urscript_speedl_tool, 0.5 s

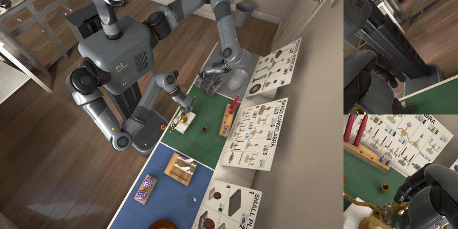R 74 800 452, 2 100 1, 85 -2 -52, 19, tips 16 28 124, 25 64 124, 6 63 125, -14 43 56. L 207 727 603, 0 100 2, 96 1 -28, 45, tips 17 -16 124, 26 -77 125, 6 -78 125, -13 -40 67. Base. Camera 996, 0 89 45, 100 0 0

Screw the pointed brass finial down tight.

speedl(in_tool([0.000, 0.000, 0.001, 0.02, 0.01, -0.91]), a=5) # right
rq_move(200) # right
set_thumb([-0.005, -0.025, 0.005]) # right
set_index([0.000, 0.010, 0.002]) # right
set_middle([0.000, 0.013, 0.004]) # right
set_ring([0.000, 0.000, 0.000]) # right
speedl(in_tool([0.000, 0.000, 0.000, 0.00, 0.00, 0.00]), a=5) # left
rq_move(133) # left
set_thumb([0.000, 0.000, 0.000]) # left
set_index([0.000, 0.000, 0.000]) # left
set_middle([0.000, 0.000, 0.000]) # left
set_ring([0.000, 0.000, 0.000]) # left
set_base([0.000, 0.000, 0.000])
